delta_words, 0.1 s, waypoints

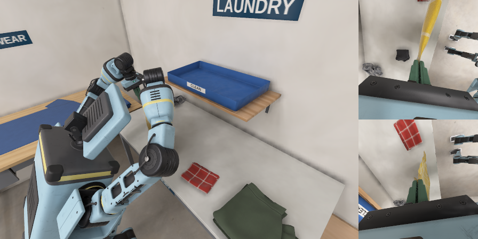R -94 462 664, 7 98 20, -78 18 -60, 2. L -246 469 864, 20 98 2, -77 17 -61, 2. Base. Camera 860, -3 59 80, 100 6 0

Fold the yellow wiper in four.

R right 0 tipaway 0 close 1 L up 1 tipaway 0 close 2 B500500500
